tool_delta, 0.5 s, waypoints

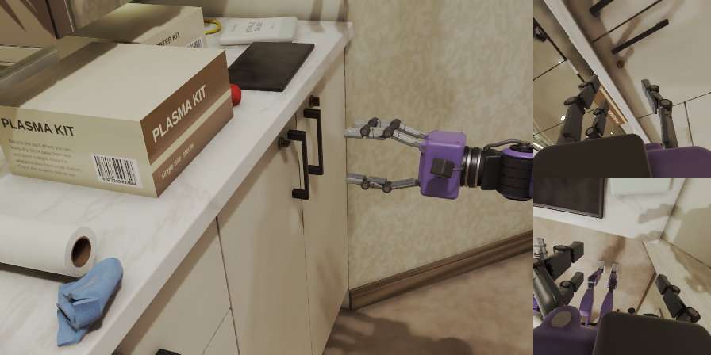R 145 280 1187, 0 100 0, 37 0 93, 128. L 109 497 837, -93 1 37, -9 97 -24, 73. Camera 1322, -5 53 84, 100 9 0

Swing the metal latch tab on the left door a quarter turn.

R500500500 L500500499501500500555
